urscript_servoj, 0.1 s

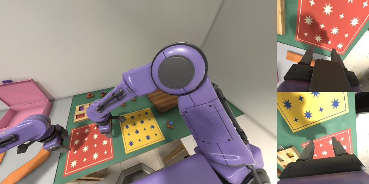R joints 141 -14 45 102 -13 -51 -4, 381 61 82, 0 -1 -100, -99 16 0, 59. L joints 146 68 24 130 -59 -83 -8, 384 290 77, 0 -1 -100, -99 -15 0, 59. Torso joints 680. Base. Camera 126 -25 618, 66 -22 -72, -32 -95 0
servoj([2.4615, -0.2496, 0.7775, 1.7859, -0.2290, -0.8840, -0.0706]) # right
rq_move(95) # right
servoj([2.5478, 1.1950, 0.4220, 2.2718, -1.0376, -1.4405, -0.1381]) # left
rq_move(95) # left
set_torso([0.680])
set_base([0.000, 0.000, 0.0000])

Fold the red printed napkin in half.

servoj([2.3230, -0.2793, 0.8127, 1.7050, -0.3824, -0.8897, -0.0882]) # right
servoj([2.5068, 1.2652, 0.3926, 2.2668, -1.1360, -1.4387, -0.3063]) # left
set_base([0.000, 0.000, 0.0006])
